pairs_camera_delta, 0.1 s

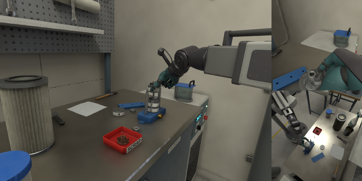R 91 -17 725, -61 65 45, 42 -22 88, 28, tips 15 11 123, 15 77 123, 7 33 70, -8 29 64, -17 31 56. Base. Camera 319, 4 -96 -26

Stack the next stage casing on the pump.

position x=+0 y=+2 z=+1 grip=-15 thumb thumb_x=+2 thumb_y=+18 thumb_z=-3 index index_x=+2 index_y=-16 index_z=-1 middle middle_x=+0 middle_y=+0 middle_z=+0 ring ring_x=+0 ring_y=+0 ring_z=-1 little little_x=+1 little_y=+0 little_z=+1 | base forward=+0 left=+0 turn_left=+0.0
